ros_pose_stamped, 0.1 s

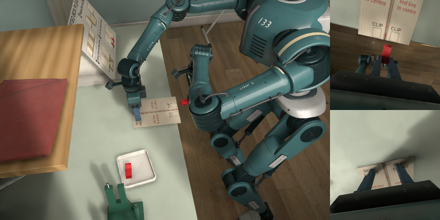R 545 5 16, -5 0 -100, 0 -100 0, 60. L 333 -7 41, 16 0 -99, -1 -100 0, 19. Base. Camera 505 904 869, -5 -72 -69, -99 12 -4
right_pose: {position: {x: 0.5447, y: 0.0055, z: 0.0156}, orientation: {x: -1.000, y: 0.001, z: 0.024, w: 0.000}}
right_gripper: {position: 0.0596}
left_pose: {position: {x: 0.3328, y: -0.0074, z: 0.0406}, orientation: {x: 0.997, y: -0.005, z: 0.078, w: 0.001}}
left_gripper: {position: 0.0193}
base: {forward: 0.0000, left: 0.0000, turn_left: 0.000}

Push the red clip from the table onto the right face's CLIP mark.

right_pose: {position: {x: 0.5437, y: 0.0046, z: 0.0107}, orientation: {x: -1.000, y: 0.001, z: 0.027, w: -0.002}}
right_gripper: {position: 0.0597}
left_pose: {position: {x: 0.3326, y: -0.0181, z: 0.0286}, orientation: {x: 0.997, y: -0.002, z: 0.076, w: 0.005}}
left_gripper: {position: 0.0002}
base: {forward: 0.0001, left: 0.0000, turn_left: 0.000}
